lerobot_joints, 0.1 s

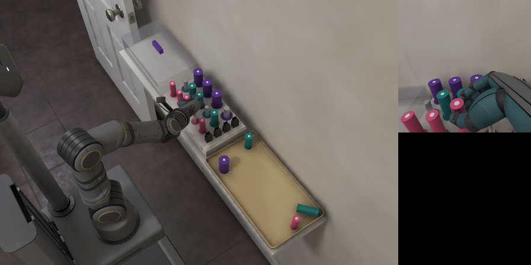R joints 16 -7 28 138 125 24 -66, 458 183 123, 22 79 -57, 96 -28 0, 15, tips 13 24 104, 18 52 106, 3 52 105. Torso joints 478. Base. Camera 12 -651 1347, 28 48 -83, 83 -56 -4
{"j1.pos": 16.1, "j2.pos": -7.3, "j3.pos": 27.8, "j4.pos": 138.4, "j5.pos": 125.1, "j6.pos": 23.9, "j7.pos": -66.3, "grip.pos": 19, "thumb_x.pos": 13.3, "thumb_y.pos": 23.8, "thumb_z.pos": 104.3, "index_x.pos": 18.2, "index_y.pos": 51.6, "index_z.pos": 105.7, "middle_x.pos": 3.4, "middle_y.pos": 52.0, "middle_z.pos": 105.0, "t1.pos": 478.1, "forward.pos": 0.0, "left.pos": 0.0, "turn_left.pos": 0.0}

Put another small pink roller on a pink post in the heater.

{"j1.pos": 16.6, "j2.pos": -5.7, "j3.pos": 28.5, "j4.pos": 138.8, "j5.pos": 128.9, "j6.pos": 24.4, "j7.pos": -70.9, "grip.pos": 0, "thumb_x.pos": 14.8, "thumb_y.pos": 34.2, "thumb_z.pos": 101.4, "index_x.pos": 16.8, "index_y.pos": 43.4, "index_z.pos": 103.0, "middle_x.pos": 3.6, "middle_y.pos": 50.1, "middle_z.pos": 103.6, "t1.pos": 478.1, "forward.pos": 0.1, "left.pos": 0.1, "turn_left.pos": 0.0}
